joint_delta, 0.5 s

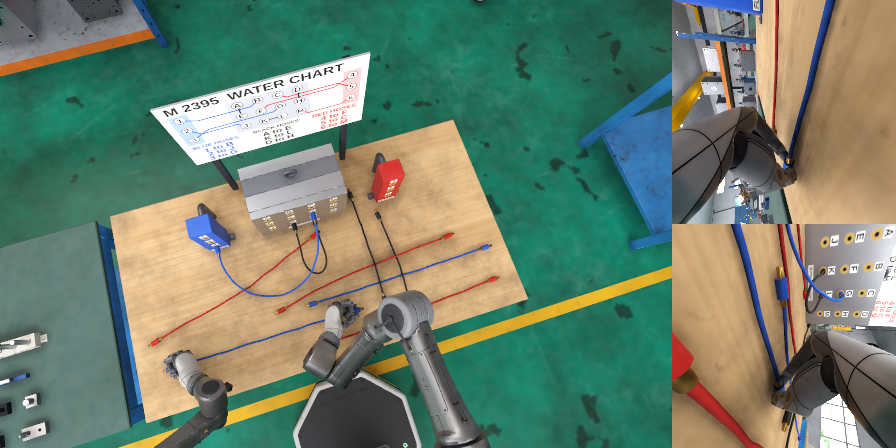R joints 89 18 -124 114 55 -104 111, 525 -123 13, -1 -77 -64, 100 -2 0, 4, tips 16 36 135, 16 66 137, 7 47 80, -11 43 71. L joints 43 73 -91 119 0 -89 69, 527 481 13, 0 77 -64, -100 0 0, 4, tips 16 -36 134, 17 -65 136, 7 -47 80, -11 -43 71. Torso joints 735. Base. Camera 509 -47 1350, 23 -8 -97, -30 -95 1

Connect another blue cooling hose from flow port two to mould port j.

R507505509509507496497496t506544476i510453471m500500494r500500494 L505507505517508491493496t506456476i510544473m500500496r500500496 B500500500
